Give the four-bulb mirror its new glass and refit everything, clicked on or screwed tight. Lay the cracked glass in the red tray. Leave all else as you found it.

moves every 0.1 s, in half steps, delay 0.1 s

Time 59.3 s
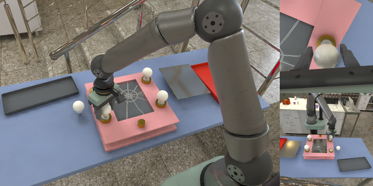C545 R477666385500600500421500439060e542550359

R500500500500614500500
R500500500500614500500
R500500500500614500500
R500500500500616500500
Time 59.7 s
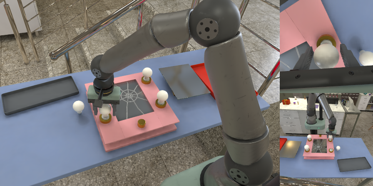C545 R477666386500600500402500522060e538549353

R500500500500616500500
R500500500500616500500e484500480
R500500500500616500500
R500500500500616500500
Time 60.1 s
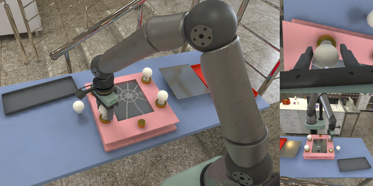C545 R477666386500600500445500584060e536549349

R498500499500614500500
R500502500500610500500
R500502500500584500500
R500500500501552498483
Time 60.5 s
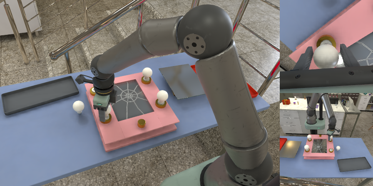C545 R477666385500600500531500595060e531549342

R502498501501524498500
R500500500
hold
R500500500500500500500
R500500500500500500496
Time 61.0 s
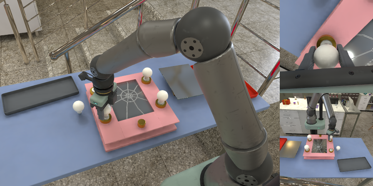C545 R477666385501600500541500591045e530549342

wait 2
R500500500500454500500
R500500500500406500500
R500498500499390502500
R500498500500390500500
